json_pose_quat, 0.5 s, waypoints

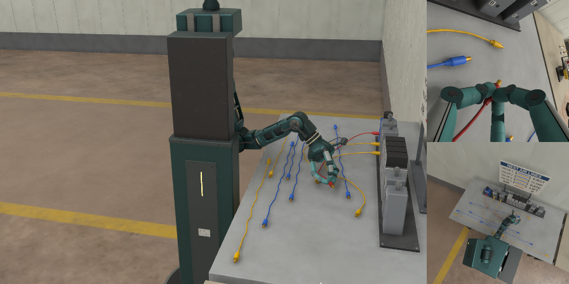R -107 -450 69, -75 -38 -54, -63 65 42, 1, tips 0 -12 151, 0 0 145, -12 7 151. Base. Camera -1620 -495 874, 87 27 -40, 28 -96 -4
{"arm": {"position": [-0.107, -0.450, 0.069], "rotation": [0.477, 0.418, -0.773, -0.013], "gripper": 0.001, "thumb": [0.000, -0.012, 0.151], "index": [0.000, 0.000, 0.145], "middle": [-0.012, 0.007, 0.151]}, "base": [0.000, 0.000, 0.000]}

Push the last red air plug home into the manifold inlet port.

{"arm": {"position": [-0.022, -0.479, 0.092], "rotation": [0.477, 0.553, -0.679, 0.075], "gripper": 0.000, "thumb": [0.000, -0.007, 0.149], "index": [0.003, 0.002, 0.148], "middle": [-0.003, 0.002, 0.146]}}
